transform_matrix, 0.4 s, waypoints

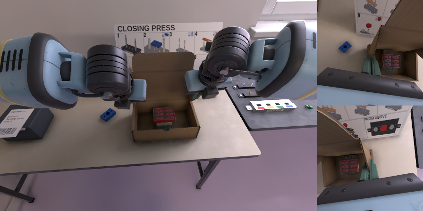R 582 -106 133, 41 8 -91, 21 -98 0, 2. L 553 98 134, 53 -1 -85, -2 -100 0, 2. Base. Camera 223 2 462, 68 2 -73, 3 -100 0
right matrix: 0.889 0.205 0.410 0.582 0.187 -0.979 0.084 -0.106 0.419 0.002 -0.908 0.133; gripper: 0.002
left matrix: 0.850 -0.020 0.526 0.553 -0.019 -1.000 -0.006 0.098 0.526 -0.005 -0.850 0.134; gripper: 0.002
base: 0.000 0.000 0.000

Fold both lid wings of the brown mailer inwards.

right matrix: 0.812 0.027 0.583 0.569 0.014 -1.000 0.026 -0.098 0.583 -0.013 -0.812 0.120; gripper: 0.000
left matrix: 0.725 0.160 0.670 0.544 0.125 -0.987 0.101 0.086 0.677 0.010 -0.736 0.117; gripper: 0.000
